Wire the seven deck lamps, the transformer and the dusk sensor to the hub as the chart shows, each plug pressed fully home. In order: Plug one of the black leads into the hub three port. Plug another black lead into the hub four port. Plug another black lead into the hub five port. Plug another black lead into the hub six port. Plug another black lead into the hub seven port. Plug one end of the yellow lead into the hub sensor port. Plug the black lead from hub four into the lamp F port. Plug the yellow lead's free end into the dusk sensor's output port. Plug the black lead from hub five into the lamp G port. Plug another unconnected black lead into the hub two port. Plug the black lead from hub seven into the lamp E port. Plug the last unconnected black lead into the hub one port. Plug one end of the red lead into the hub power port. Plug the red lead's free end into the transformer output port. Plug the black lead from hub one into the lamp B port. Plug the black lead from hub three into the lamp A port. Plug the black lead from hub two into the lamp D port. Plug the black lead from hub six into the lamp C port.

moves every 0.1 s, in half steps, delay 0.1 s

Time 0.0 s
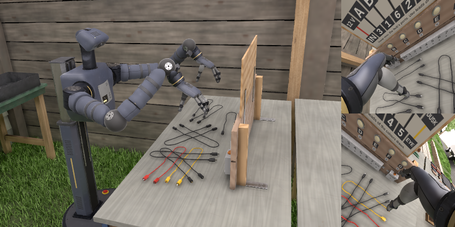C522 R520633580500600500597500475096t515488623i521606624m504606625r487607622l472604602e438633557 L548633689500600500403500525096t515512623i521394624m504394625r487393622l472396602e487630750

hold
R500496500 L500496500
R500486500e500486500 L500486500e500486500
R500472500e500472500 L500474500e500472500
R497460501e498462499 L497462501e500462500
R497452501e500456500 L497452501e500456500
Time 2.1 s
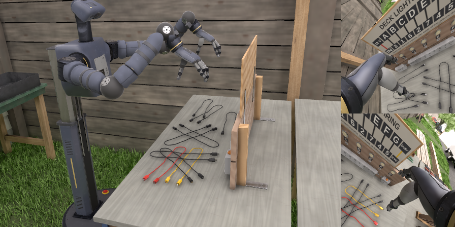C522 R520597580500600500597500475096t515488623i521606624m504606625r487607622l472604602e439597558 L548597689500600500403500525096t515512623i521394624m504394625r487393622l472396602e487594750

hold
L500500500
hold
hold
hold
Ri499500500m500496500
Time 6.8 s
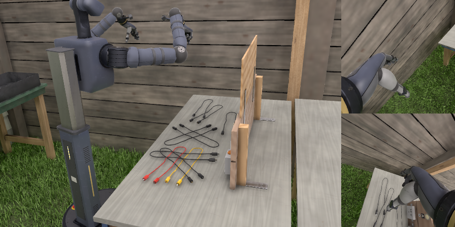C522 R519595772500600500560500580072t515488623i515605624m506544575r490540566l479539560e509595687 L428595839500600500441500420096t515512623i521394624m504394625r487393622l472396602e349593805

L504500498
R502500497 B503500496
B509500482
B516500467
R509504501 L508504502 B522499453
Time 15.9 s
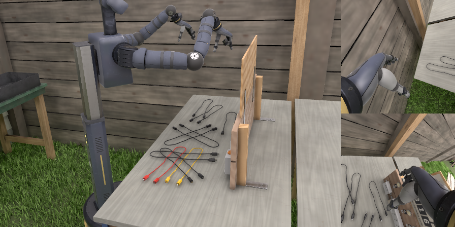C522 R574596716499600501591500541067t515490624i515599625m506544575r490540566l479539560e527595646 L525596818500600498410499457096t515512623i521394624m504394625r487393622l472396602e441593827

R443544471510526503500t500511499i500488488 L417540499490496506500
R447572459512534503500t500509495i501488484 L408554499487496506500
R456592453514540504500t500511489i501489487 L407566496485496505500
R465602449514542504500t500512484i501490494 L409576497484496507500
R470606449514540504500t501510486i501490499 L412580499484496507500
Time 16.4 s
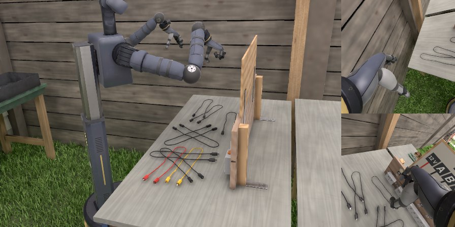C522 R561613707499599512599499512036t516510618i516576608m506544575r490540566l479539560e522608634 L502610817497599488412491454096t515512623i521394624m504394625r487393622l472396602e422603834

R472606453515540502500t501511492i501495500e453552435 L415582498484496507500e387518514
R475608455513540501500t501510497i501495500 L417584499484494507500
R478608454514540499500t500506499i500499499 L418586500484494504500
R481610454514540497500t500503499i501494498m500500498r500500499l500500499 L421590500484496504500
R484610456514540497500t500498500i500499500m500500499r499500500l500499500 L422590498485496505500
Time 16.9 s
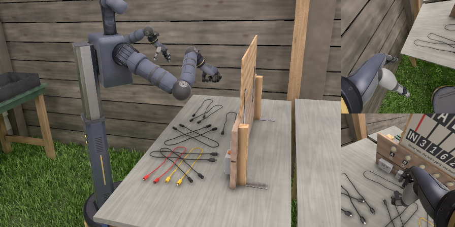C522 R555640696505597524597501478018t517523607i517568608m506544575r490540566l479539560e509623616 L482631816493596475414481452096t515512623i521394624m504394625r487393622l472396602e390607837

R485612459514542497500t501502500l500499500e449534465 L425590497485496505500
R487614460513542494500t500503500i500498500l501500500 L431586499485496505500
R489614461512540491500t501511497i502490496m500500498r500501498l500501498 L439580501486494503500
R491614464512540491500t500501499i500499499m500500501r501500500l500501500 L455562501489496503500
R493614468511542490500t500500501i499504501e459546506 L472542500
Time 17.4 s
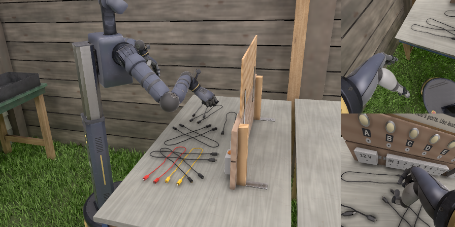C522 R551673683523592532580501440008t517529605i519561606m506544573r490540565l479539559e494633607 L461656815490591460418470452096t515512623i521394624m504394625r487393622l472396602e367591834

R498610476510540492500r500500501 L487520502497498501500
R501600482508534491500 L496506500
R502576489505526491500
R503550495503518495500 L500500500
R504522498502510497500
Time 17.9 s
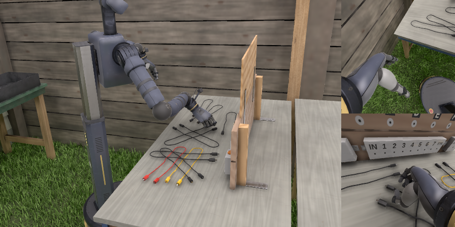C522 R552699678539587530558502419013t517527607i517567608m506544574r490540566l478540560e485646612 L458660815490590458418469452096t515512623i521394624m504394625r487393622l472396602e365587833

R500506500
R500500500
hold
R502502501
R514516508
R524532514501500503500
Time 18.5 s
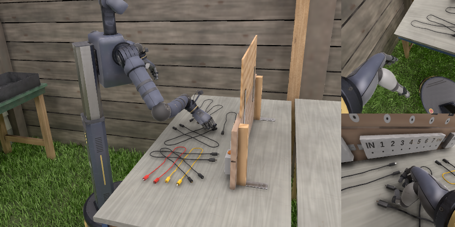C522 R552701678541586529556501417014t517527607i517567608m506544574r490540566l478540560e484648614 L458660815490590458418469452096t515512623i521394624m504394625r487393622l472396602e365587833

R521534512e510508522
R510530506e506504513
R502524501
R500518500
R498510499
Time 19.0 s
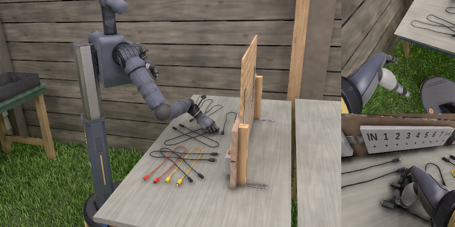C522 R556709680540587529556502417014t517527607i517567608m506544574r490540566l478540560e485650619 L458660815490590458418469452096t515512623i521394624m504394625r487393622l472396602e365587833

hold
Rt500499500i500500501
hold
Rt500504500i500497501
Rt500505500i500496501
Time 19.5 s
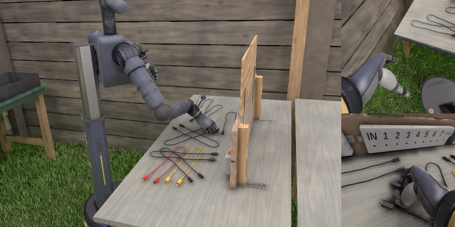C522 R556709680541587529556502417014t518527606i518567607m506544574r490540566l478540560e485650619 L458660815490590458418469452096t515512623i521394624m504394625r487393622l472396602e365587833

Ri500496501
Ri500495501
Ri500495500
Rt500501500
Rt500502500i501495500
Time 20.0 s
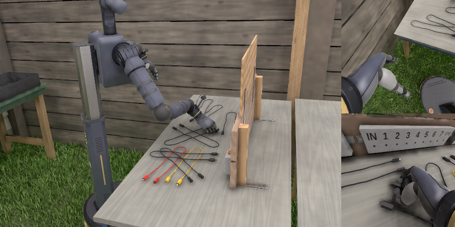C522 R557709680541587529556502417006t518532606i518561607m506544574r490540566l478540560e485650619 L458660815490590458418469452096t515512623i521394624m504394625r487393622l472396602e365587833

Rt500501500i500500501
Rt500507497i501493497m500500498r500500499l500500499
Rt501515492i502486492m500500497r500500497l500500497
Rt502521488i504481488l501500497
Rm500500497r500500497
